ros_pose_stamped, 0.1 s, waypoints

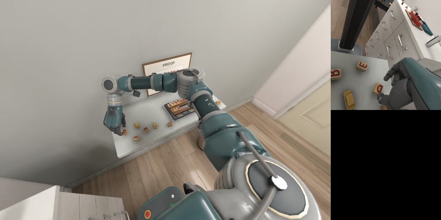R 473 9 895, 0 0 -100, -83 55 0, 18, tips 14 24 124, 15 70 125, 6 44 74, -10 40 66, -21 39 60. Camera 122 -40 1384, 56 -31 -77, -49 -87 0
pose: {position: {x: 0.4726, y: 0.0092, z: 0.8953}, orientation: {x: -0.472, y: 0.881, z: -0.002, w: 0.001}}
gripper: {position: 0.0177}
thumb: {thumb_x: 0.0145, thumb_y: 0.0241, thumb_z: 0.1241}
index: {index_x: 0.0149, index_y: 0.0700, index_z: 0.1251}
middle: {middle_x: 0.0061, middle_y: 0.0436, middle_z: 0.0738}
ring: {ring_x: -0.0099, ring_y: 0.0398, ring_z: 0.0656}
little: {little_x: -0.0211, little_y: 0.0389, little_z: 0.0596}

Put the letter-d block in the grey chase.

pose: {position: {x: 0.4743, y: 0.0083, z: 0.8793}, orientation: {x: -0.469, y: 0.883, z: -0.005, w: 0.003}}
gripper: {position: 0.0172}
thumb: {thumb_x: 0.0147, thumb_y: 0.0249, thumb_z: 0.1243}
index: {index_x: 0.0156, index_y: 0.0694, index_z: 0.1251}
middle: {middle_x: 0.0060, middle_y: 0.0439, middle_z: 0.0741}
ring: {ring_x: -0.0099, ring_y: 0.0399, ring_z: 0.0658}
little: {little_x: -0.0210, little_y: 0.0395, little_z: 0.0587}
